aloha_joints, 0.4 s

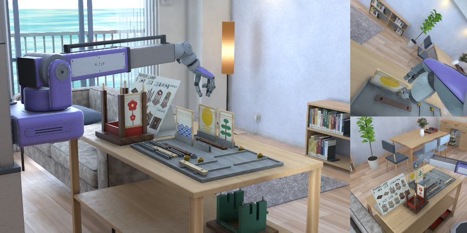R joints -18 91 254 -20 -60 34, 861 220 1010, -1 0 -100, 98 -19 0, 20, tips 15 30 122, 24 65 123, 6 65 123, -9 31 78, -18 32 70. Torso joints 696. Base. Camera -508 -1671 1399, 53 82 -21, 84 -54 -1
[-0.313, 1.593, 0.254, -0.344, -1.041, 0.592, 0.21, 0.015, 0.030, 0.122, 0.024, 0.065, 0.123, 0.006, 0.065, 0.123, -0.009, 0.031, 0.078, -0.018, 0.032, 0.070, 0.696, 0.000, 0.000, 0.000]

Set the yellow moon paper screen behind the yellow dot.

[-0.289, 1.561, 0.280, -0.194, -0.941, 0.330, 0.21, 0.015, 0.030, 0.122, 0.024, 0.065, 0.123, 0.006, 0.064, 0.123, -0.009, 0.031, 0.077, -0.018, 0.032, 0.071, 0.696, 0.000, 0.000, 0.000]
